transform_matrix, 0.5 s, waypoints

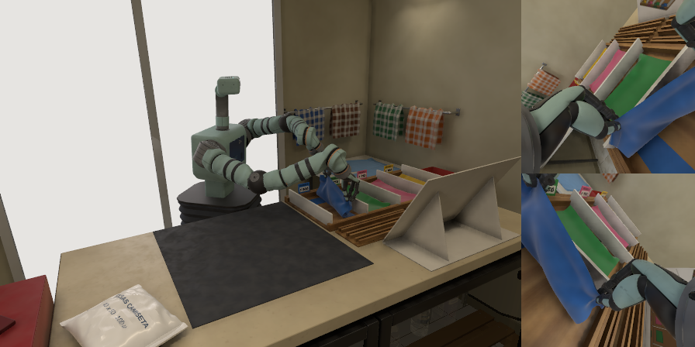R 647 -245 73, -3 -3 -100, 71 70 -4, 0, tips 12 29 105, 18 39 104, 3 36 104. L 544 -101 112, -1 -1 -100, -79 -61 2, 0, tips 13 -28 104, 18 -38 104, 3 -36 105. Base. Camera 753 -1522 589, -32 90 -31, 94 32 -5
right matrix: -0.704 0.709 -0.030 0.647 0.710 0.704 -0.029 -0.245 0.001 -0.042 -0.999 0.073; gripper: 0.000; thumb: 0.012 0.029 0.105; index: 0.018 0.039 0.104; middle: 0.003 0.036 0.104
left matrix: 0.610 -0.792 -0.014 0.544 -0.792 -0.610 -0.006 -0.101 -0.004 0.015 -1.000 0.112; gripper: 0.000; thumb: 0.013 -0.028 0.104; index: 0.018 -0.038 0.104; middle: 0.003 -0.036 0.105
base: 0.000 0.000 0.000

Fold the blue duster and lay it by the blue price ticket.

right matrix: -0.704 0.709 -0.027 0.654 0.710 0.704 -0.028 -0.238 -0.001 -0.039 -0.999 0.076; gripper: 0.001; thumb: 0.015 0.049 0.097; index: 0.016 0.027 0.099; middle: 0.004 0.032 0.101
left matrix: 0.611 -0.792 0.015 0.558 -0.792 -0.610 0.011 -0.089 0.000 -0.019 -1.000 0.112; thumb: 0.015 -0.047 0.097; index: 0.015 -0.026 0.098; middle: 0.005 -0.032 0.102
